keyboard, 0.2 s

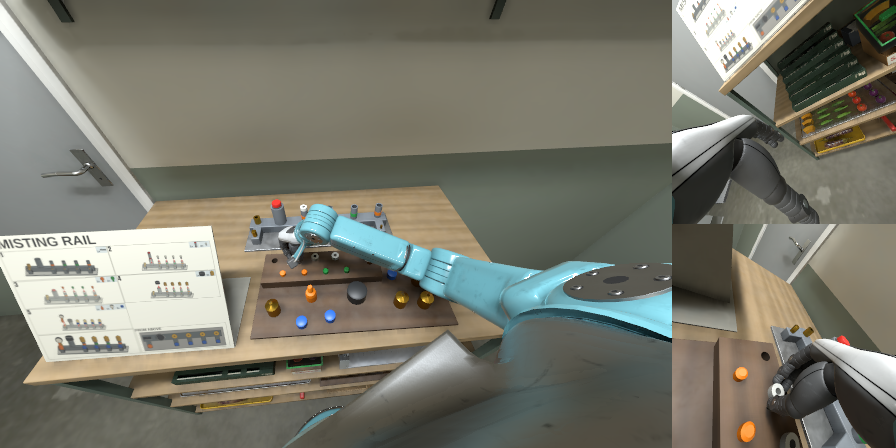R -121 535 392, 0 100 0, -73 0 68, 16, tips 15 30 126, 24 61 126, 7 61 126. L -399 685 -188, 0 100 0, 50 0 -87, 96, tips 15 12 123, 21 -106 124, 4 -106 125. Base. Head -30 46. Camera 1439, 0 71 70, 100 0 0

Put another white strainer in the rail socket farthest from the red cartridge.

R> r1 x16 thumb 0 1 -1 index 0 1 0 middle 0 1 0
